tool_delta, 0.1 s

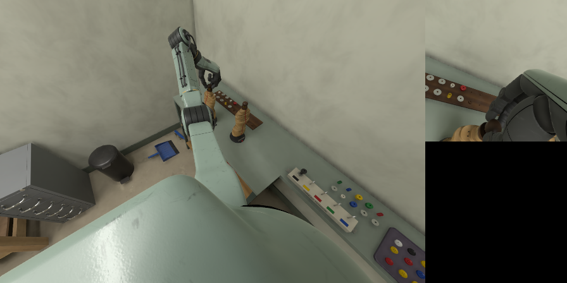R -17 460 702, 0 100 1, 96 0 29, 16, tips 19 37 149, 31 71 150, 7 73 150, -14 52 67. Base. Head 55 55. Camera 738, 0 82 57, 100 0 0

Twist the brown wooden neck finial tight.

R499500500500499517485t501518495i498489496m500491496r500500500 B500500500
